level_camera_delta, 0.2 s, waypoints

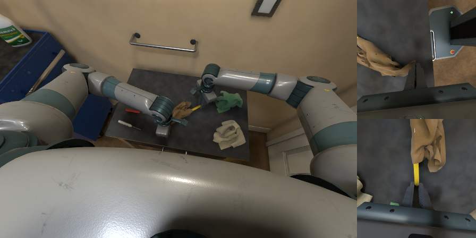R 140 695 407, 0 100 0, -39 0 92, 15. L -59 665 223, 0 100 0, -17 0 -98, 2. Base. Camera 1471, 0 91 41, 100 0 0

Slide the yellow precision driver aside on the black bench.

R517499515501496500494 L500500500500500500501 B500500500
